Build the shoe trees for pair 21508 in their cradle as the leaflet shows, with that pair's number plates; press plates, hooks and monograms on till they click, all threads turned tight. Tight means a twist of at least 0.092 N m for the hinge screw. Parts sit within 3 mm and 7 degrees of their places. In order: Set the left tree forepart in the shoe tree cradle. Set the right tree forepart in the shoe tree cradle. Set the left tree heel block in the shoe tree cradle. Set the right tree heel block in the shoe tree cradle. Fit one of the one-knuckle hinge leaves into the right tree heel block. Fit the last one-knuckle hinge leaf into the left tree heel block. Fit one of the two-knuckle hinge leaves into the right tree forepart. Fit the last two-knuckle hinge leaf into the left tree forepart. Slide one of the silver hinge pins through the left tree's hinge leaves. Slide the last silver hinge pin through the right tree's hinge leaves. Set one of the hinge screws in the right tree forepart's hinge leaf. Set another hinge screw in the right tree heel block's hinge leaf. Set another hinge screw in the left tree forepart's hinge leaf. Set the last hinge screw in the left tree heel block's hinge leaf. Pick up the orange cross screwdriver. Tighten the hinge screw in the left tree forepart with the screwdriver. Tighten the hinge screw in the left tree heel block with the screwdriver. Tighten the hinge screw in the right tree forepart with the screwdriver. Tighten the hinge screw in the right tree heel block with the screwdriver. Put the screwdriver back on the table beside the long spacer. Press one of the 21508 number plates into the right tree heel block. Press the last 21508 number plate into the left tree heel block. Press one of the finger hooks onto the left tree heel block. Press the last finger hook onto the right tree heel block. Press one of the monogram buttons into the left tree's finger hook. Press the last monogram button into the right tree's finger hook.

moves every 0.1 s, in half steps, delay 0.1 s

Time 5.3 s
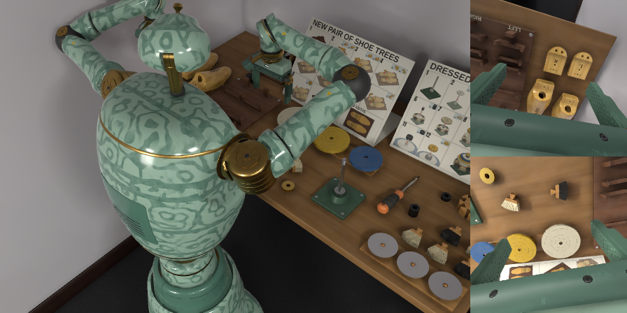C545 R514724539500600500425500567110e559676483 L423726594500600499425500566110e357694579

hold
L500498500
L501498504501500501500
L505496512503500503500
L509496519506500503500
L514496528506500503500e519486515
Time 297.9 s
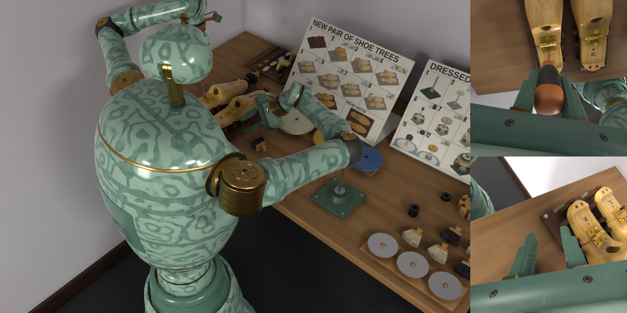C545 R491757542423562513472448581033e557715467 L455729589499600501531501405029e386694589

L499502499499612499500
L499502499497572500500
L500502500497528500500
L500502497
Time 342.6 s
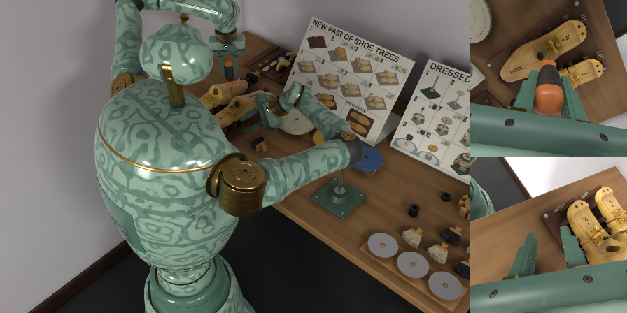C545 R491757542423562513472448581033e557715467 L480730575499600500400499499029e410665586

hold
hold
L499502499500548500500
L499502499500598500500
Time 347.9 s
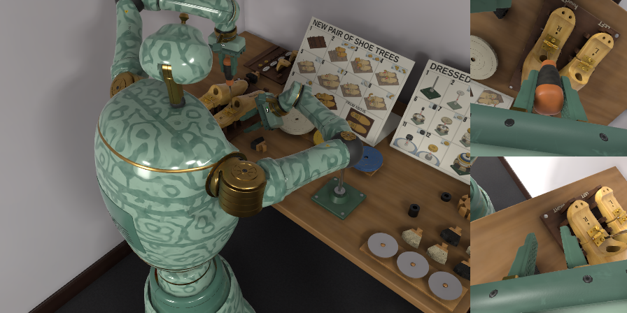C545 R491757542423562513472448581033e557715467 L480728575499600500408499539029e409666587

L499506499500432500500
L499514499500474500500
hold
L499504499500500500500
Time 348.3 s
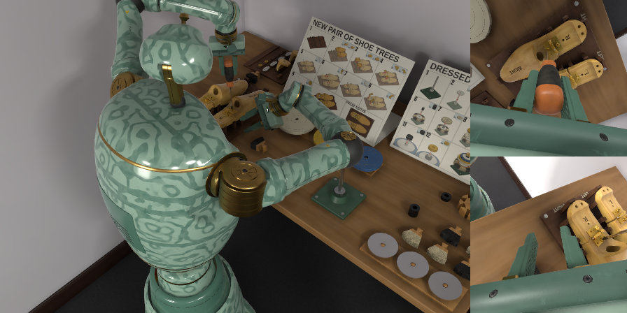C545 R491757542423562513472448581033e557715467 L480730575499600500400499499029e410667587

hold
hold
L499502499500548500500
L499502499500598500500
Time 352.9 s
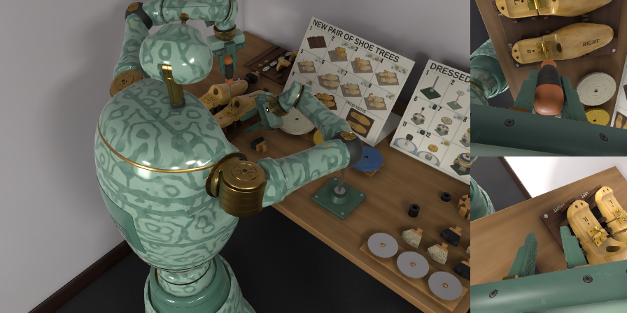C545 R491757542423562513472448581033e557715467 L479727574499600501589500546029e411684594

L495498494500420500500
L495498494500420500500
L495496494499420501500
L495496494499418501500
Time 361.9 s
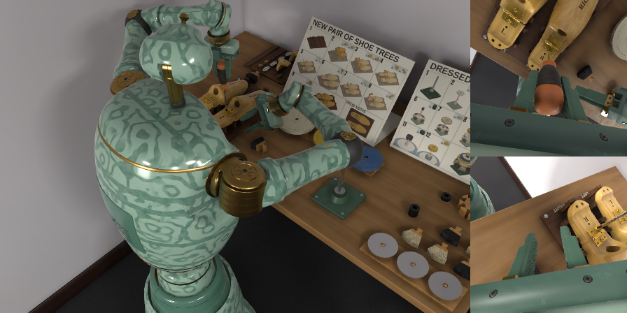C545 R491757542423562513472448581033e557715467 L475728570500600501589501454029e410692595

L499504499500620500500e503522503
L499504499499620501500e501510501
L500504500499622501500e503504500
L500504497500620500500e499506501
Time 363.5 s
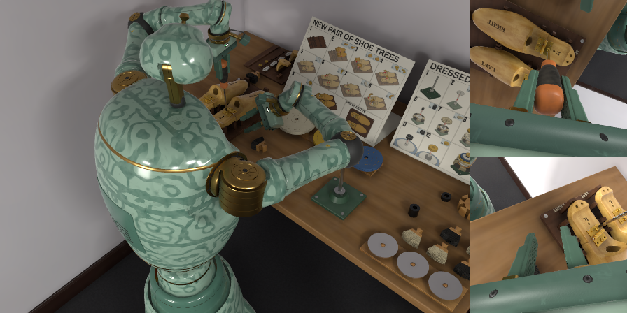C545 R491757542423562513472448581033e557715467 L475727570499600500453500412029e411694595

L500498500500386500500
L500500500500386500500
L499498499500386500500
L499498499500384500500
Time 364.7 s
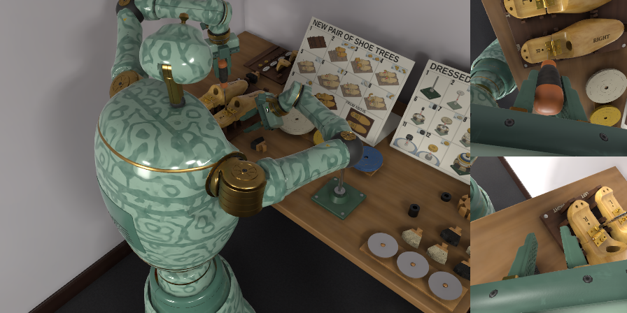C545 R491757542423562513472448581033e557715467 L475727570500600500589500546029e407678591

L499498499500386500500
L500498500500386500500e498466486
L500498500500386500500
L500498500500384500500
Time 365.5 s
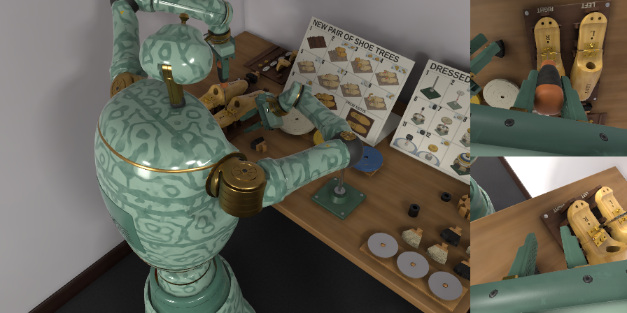C545 R491757542423562513472448581033e557715467 L475727570499600500445500583029e405666587

L500514500499474499500
L499512499500496500500
hold
hold
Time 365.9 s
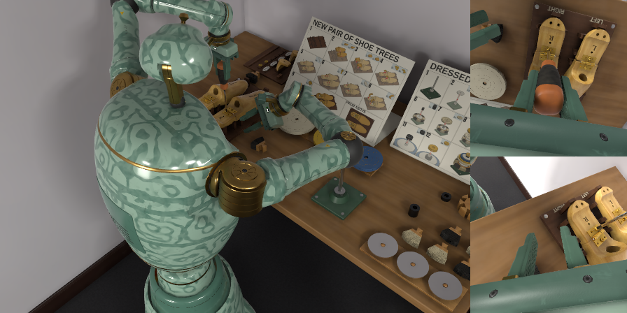C545 R491757542423562513472448581033e557715467 L475729570500600500429500570029e405667587

hold
L499504499500508500500
L499504499500548500500
L499504499500594500500
L500504500500616500500
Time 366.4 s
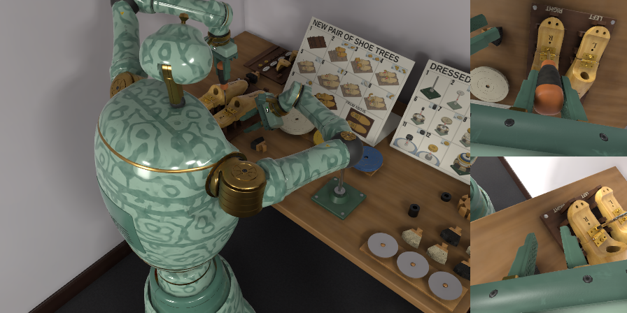C545 R491757542423562513472448581033e557715467 L475729570500600500439500579029e406668588

L500504500500622500500
L499504499500622500500
L499504499500622500500
L497504500500620500500
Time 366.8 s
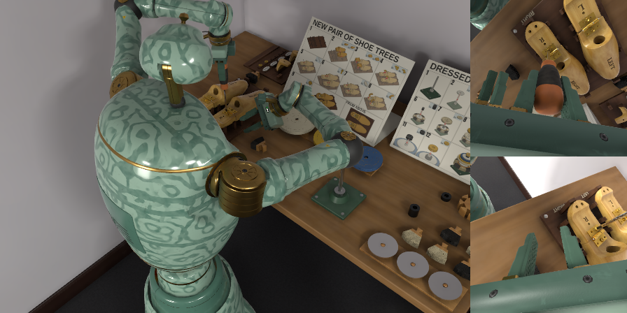C545 R491757542423562513472448581033e557715467 L475729570499600500519500598029e406675590

L497504500500622500500
L499504499500622500500
L500504500500622500500
L500504500499620501500
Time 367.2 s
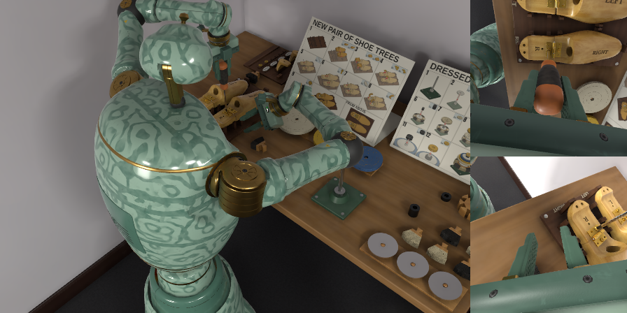C545 R491757542423562513472448581033e557715467 L475729570500600500587500548029e407681592

L499504499500620500500
L499504499499622499500
L499504499499620499500e504526504
L499504499500620500500
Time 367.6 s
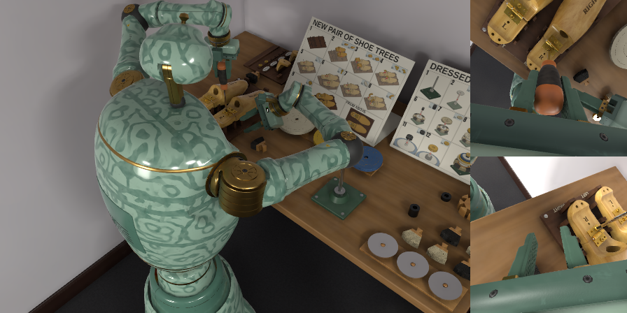C545 R491757542423562513472448581033e557715467 L475729570500600500593501464029e408687594

L499504499500622500500
L499504499499622501500
L499504499497622500500
L499504499499622499500
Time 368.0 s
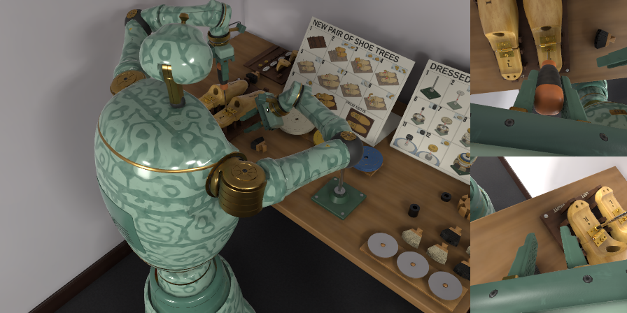C545 R491757542423562513472448581033e557715467 L475729570499600501533501406029e410692595

L499504499499622499500e504520502
L499504499500622500500
L499504499500614500500
L499504499499574501500
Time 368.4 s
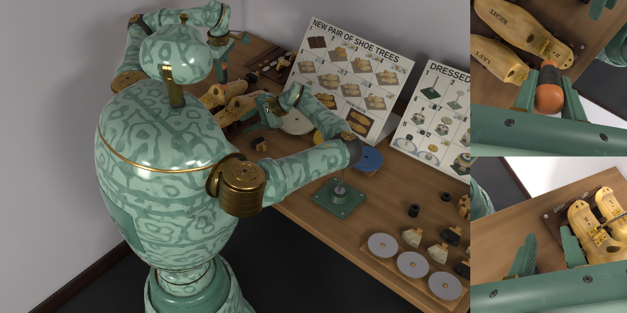C545 R491757542423562513472448581033e557715467 L475729570500600500449500414029e411697595

L500502500499528501500
hold
hold
L499494499500486500500
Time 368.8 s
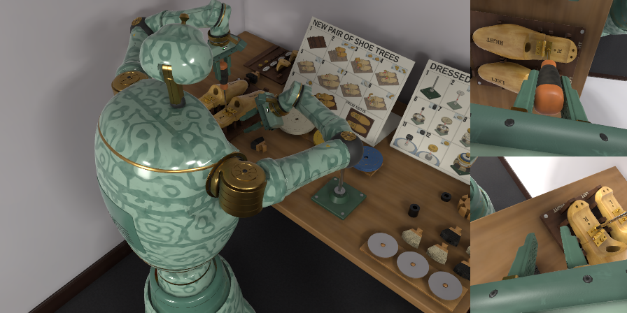C545 R491757542423562513472448581033e557715467 L475729571500600500424500435029e412699595

L499488499500466500500
L499488499500432500500e489464497
L499494499500402500500e485458495
L499496499500388500500
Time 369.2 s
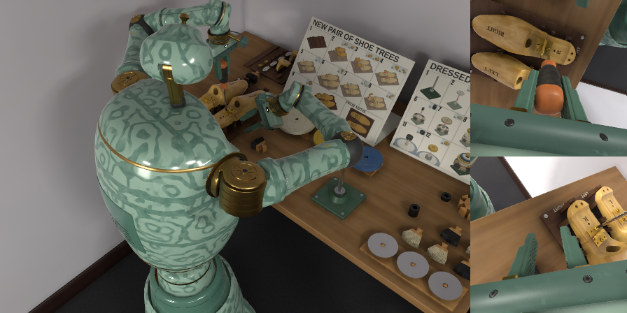C545 R491757542423562513472448581033e557715467 L475728570499600500444500417029e411695595

L499498499500386500500
L500498500500384500500
L500498500500384500500
L499498499500384500500
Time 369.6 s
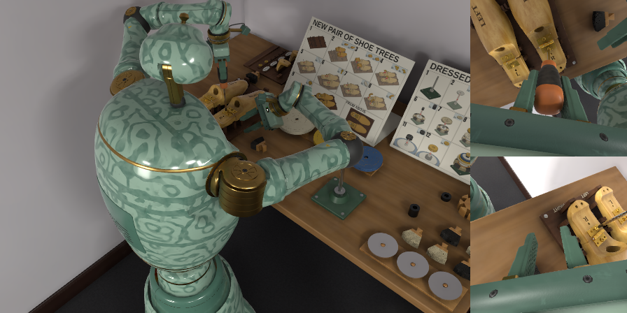C545 R491757542423562513472448581033e557715467 L475728570499600500524500403029e409688594

L499498499500386500500
L499498499500386500500
L500498500500384500500
L499498499500384500500
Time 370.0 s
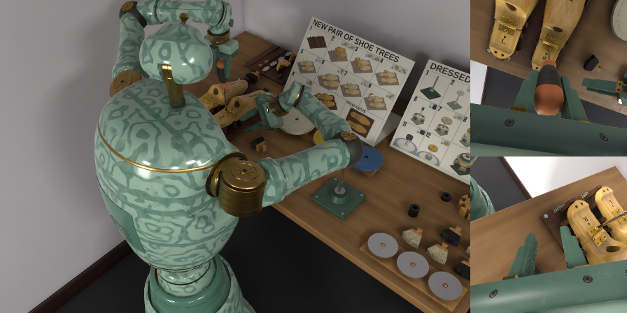C545 R491757542423562513472448581033e557715467 L475727570500600500589500454029e407683593

L499498499501384501500
L499498499501386501500
L500498500500386500500
L501498499499384499500
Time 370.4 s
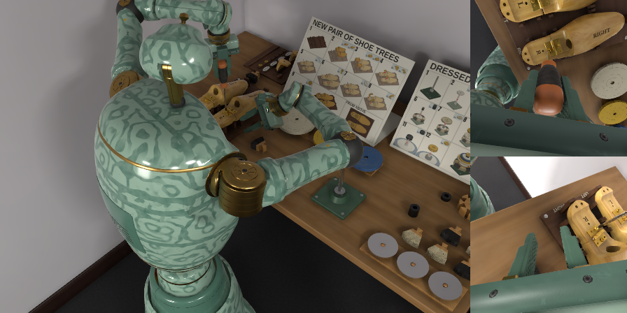C545 R491757542423562513472448581033e557715467 L475727570499600500593501536029e406677591

L500498497500384500500
L499498499500386500500
L499498499500384500500
L500498500500384500500
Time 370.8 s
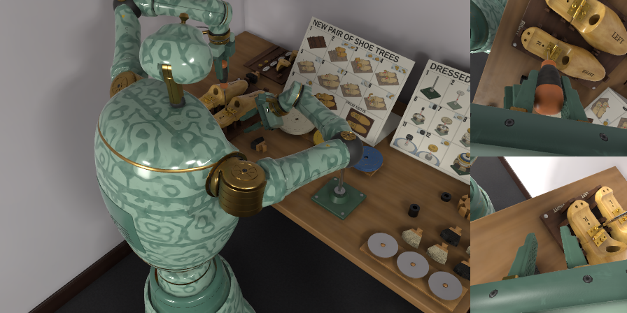C545 R491757542423562513472448581033e557715467 L475727570500600500535500594029e406672589

L500498500500386500500
L500498500500384500500e499486493
L499500499500392500500
L499508499499432499500
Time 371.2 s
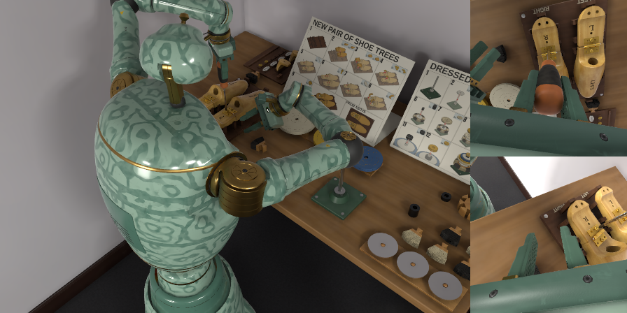C545 R491757542423562513472448581033e557715467 L475727570499600500453500588029e405667587

L499512499499474499500
L499510499500496500500
hold
hold
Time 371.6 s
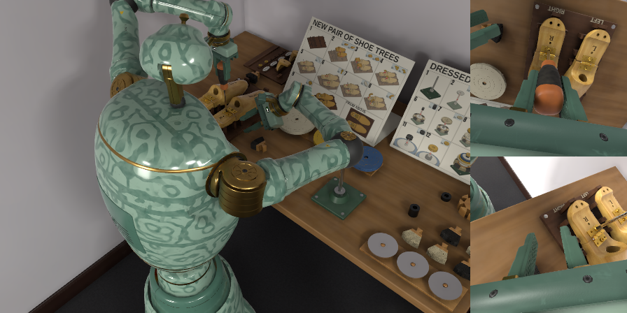C545 R491757542423562513472448581033e557715467 L475729570500600500428500570029e405666586

hold
L499502499500550500500
L499502499500598500500
L499502499500618500500
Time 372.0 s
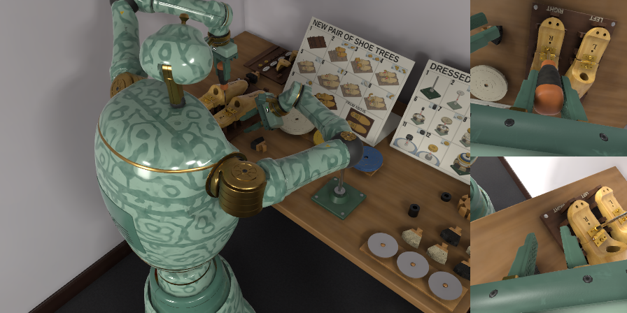C545 R491757542423562513472448581033e557715467 L475729570500600500438500578029e405667587

L499502499500620500500
L499502499500620500500
L500502500500622500500
L500502500500620500500
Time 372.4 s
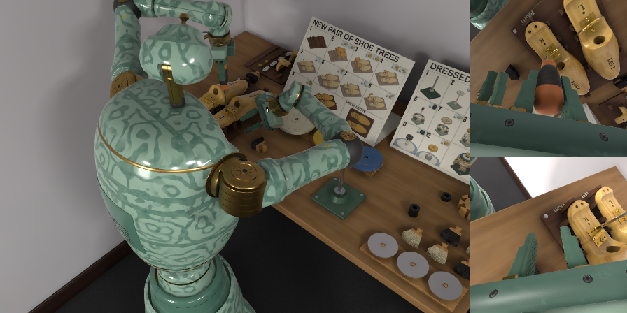C545 R491757542423562513472448581033e557715467 L475729570500600500519500598029e406674590

L499502499500620500500
L499502499500622500500
L499502499500624500500
L499502499500620500500
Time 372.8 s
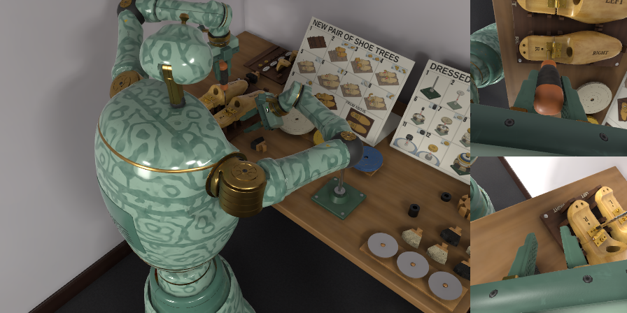C545 R491757542423562513472448581033e557715467 L475729570500600500587500549029e407680592

L499502499499620499500
L499502499499622499500
L499502499500622500500
L499502499500622500500
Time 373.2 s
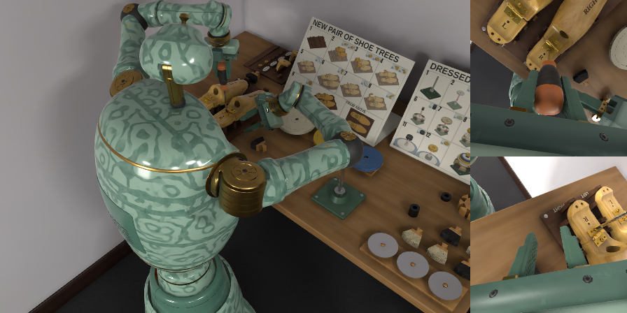C545 R491757542423562513472448581033e557715467 L475729570500600500594500465029e408686594

L499502499499622501500
L499502499499622501500
L499502499499620501500
L499502499499620499500
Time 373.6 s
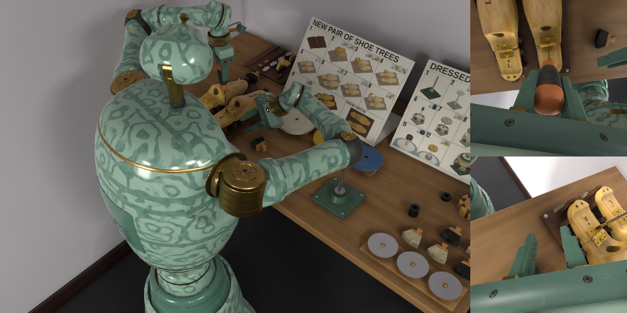C545 R491757542423562513472448581033e557715467 L475729570500600500532501405029e410692595

L499502499499622499500e504522502
L499502499500620500500
L499502499500612500500e506514500
L499502499499574501500
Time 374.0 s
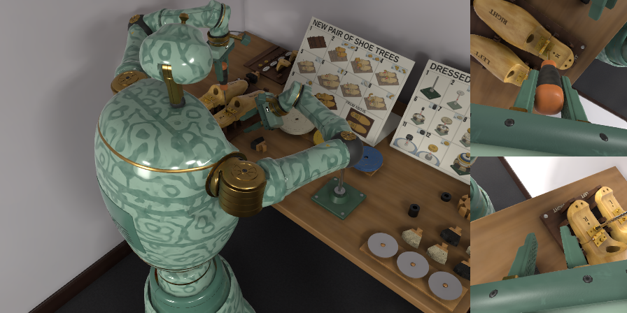C545 R491757542423562513472448581033e557715467 L475729570500600500449500414029e411697595

L499502499499530501500
hold
hold
L499494499499486501500
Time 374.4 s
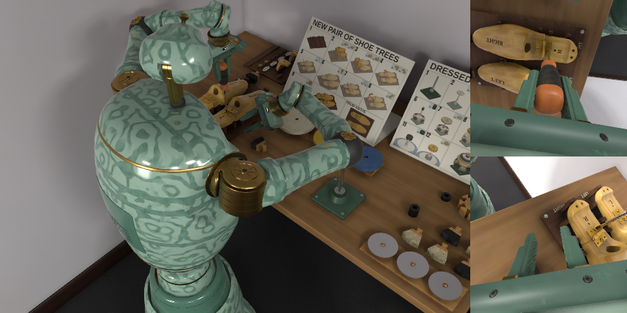C545 R491757542423562513472448581033e557715467 L475729570500600500424500435029e412698595

L499488499499464501500
L499488499499432501500
L499492499500402500500
L500496500501386499500
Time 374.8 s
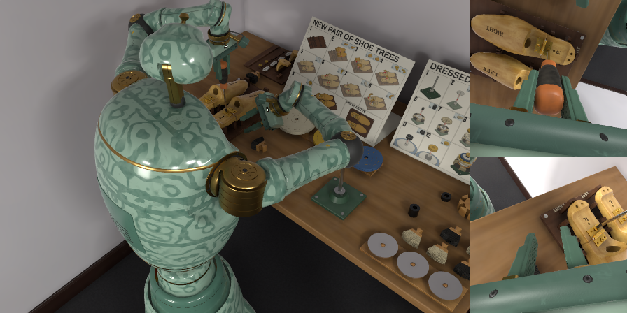C545 R491757542423562513472448581033e557715467 L475728570499600499444499417029e411695595

L500498500500386500500
L500498500500386500500
L499498499500386500500
L499498499500384500500
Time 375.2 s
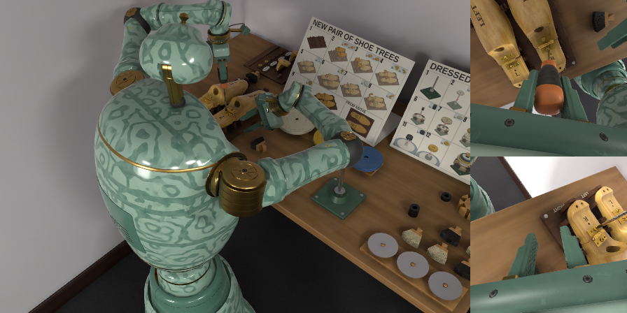C545 R491757542423562513472448581033e557715467 L475728570500600500524500403029e409689594

L499498499500384500500
L500498500501384501500
L499498499501386501500
L499498499500384500500
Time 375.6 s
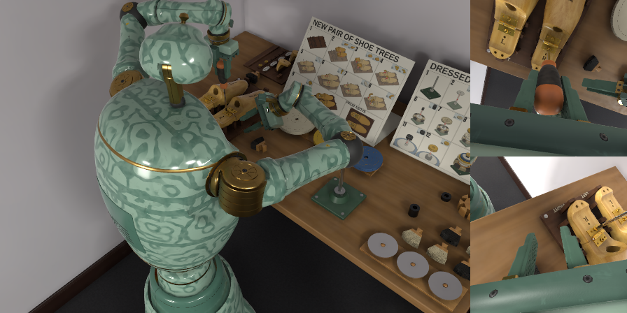C545 R491757542423562513472448581033e557715467 L475728570500600500589500453029e408684593

L499498499500384500500
L500498500500384500500
L500498500500386500500
L499498499500386500500
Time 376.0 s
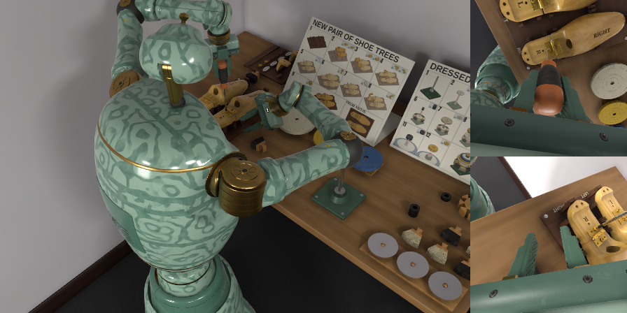C545 R491757542423562513472448581033e557715467 L475728570499600500593500536029e407678591

L499498499500384500500
L499498499500386500500
L499498499500384500500
L500498500500384500500e496464484
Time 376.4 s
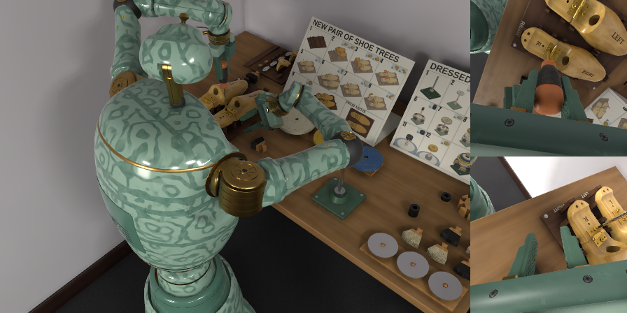C545 R491757542423562513472448581033e557715467 L475728570499600500535500593029e406673589

L500498500500386500500
L501498499500384500500e500482492
L500500497500392500500e499502501
L499508499500432500500
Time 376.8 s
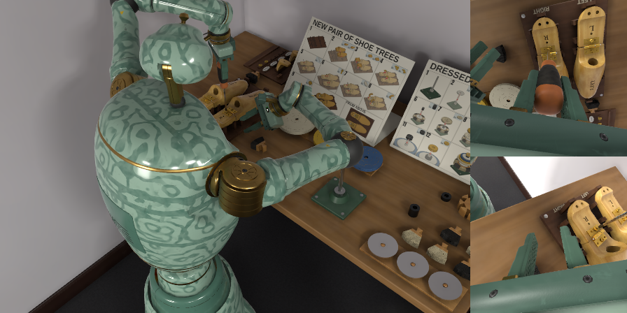C545 R491757542423562513472448581033e557715467 L475728570499600500453500588029e405667587

L499512499
L499510499
L499504499500500500500
hold
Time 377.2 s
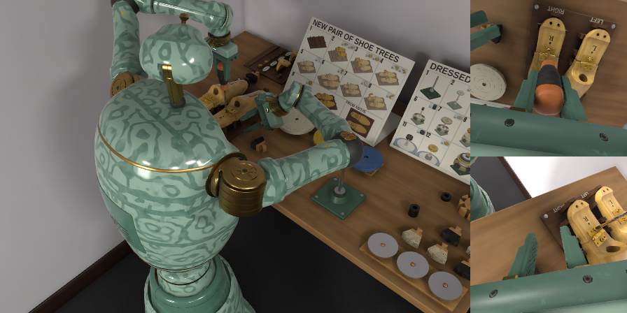C545 R491757542423562513472448581033e557715467 L475729570499600500429500570029e406668587

hold
hold
L497502500500548500500
L497502500500598500500
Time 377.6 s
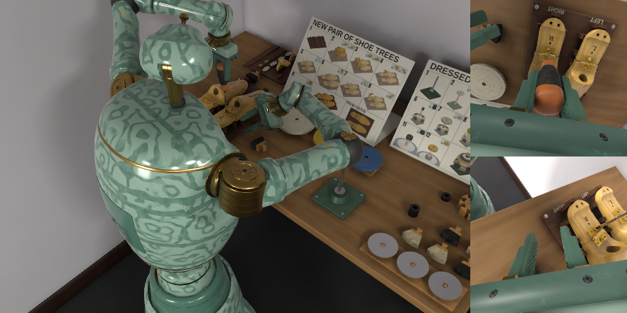C545 R491757542423562513472448581033e557715467 L475729570499600500431500572029e406668587

L500502500500620500500
L500502500500620500500
L499502499500622500500
L499502499500622500500
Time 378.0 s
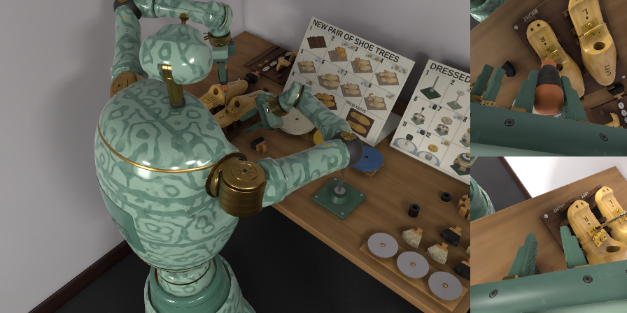C545 R491757542423562513472448581033e557715467 L475729570500600500508500600029e406674590

L499502499500622500500
L499502499500620500500
L499502499500620500500
L499502499500622500500
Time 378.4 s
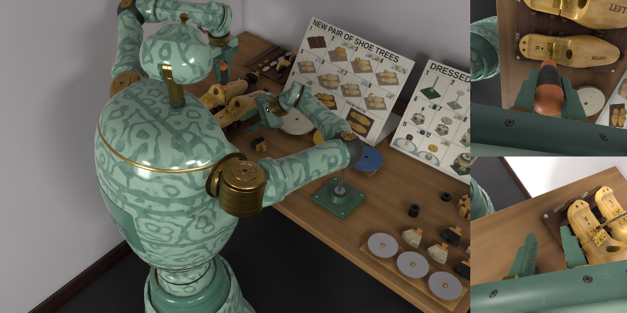C545 R491757542423562513472448581033e557715467 L475729570500600500581500558029e407680592

L499502499500622500500
L499502499499622501500
L499502499499622501500
L499502499500622500500
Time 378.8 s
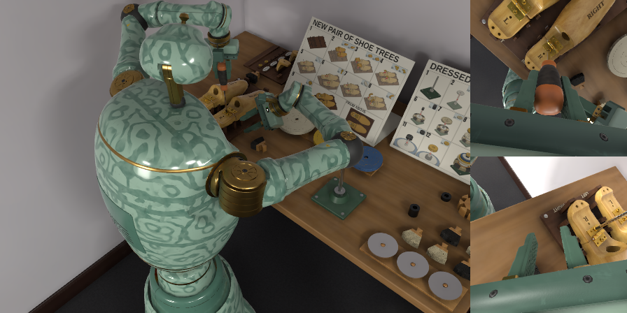C545 R491757542423562513472448581033e557715467 L475730570500600500597501475029e408686594

L499502499499620499500
L499502499500620500500
L499502499499622501500
L499502499499622501500
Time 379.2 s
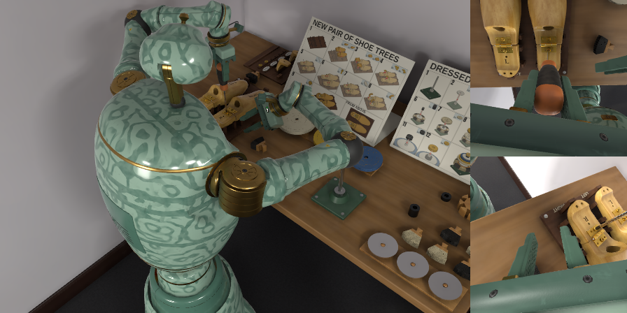C545 R491757542423562513472448581033e557715467 L475730570500600501543501410029e409692595

L499502499500622500500
L499502499499622499500e506516500
L499502499499622501500
L499502499499612501500
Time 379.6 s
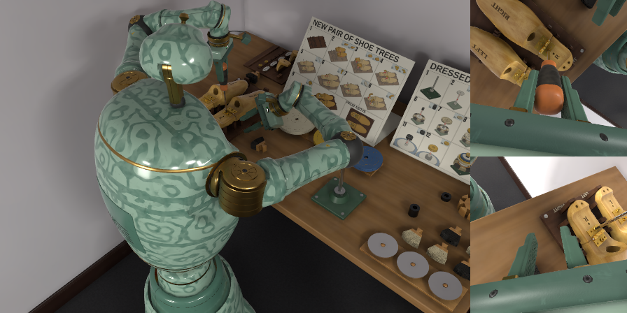C545 R491757542423562513472448581033e557715467 L475730570500600500458500409029e411697595

L499502499499572501500
hold
hold
hold
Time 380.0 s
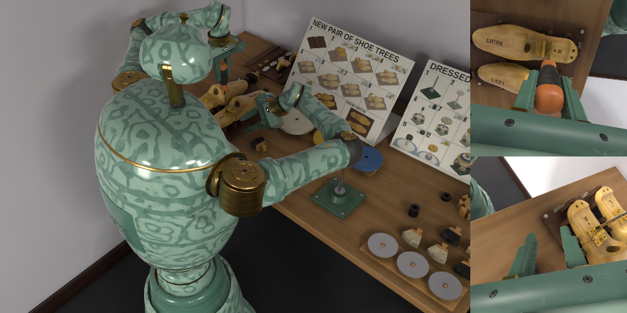C545 R491757542423562513472448581033e557715467 L475730570500600500424500435029e412700595

L499494499499484501500
L499486499499464501500
L499488499500432500500e489458497
L499494499500402500500
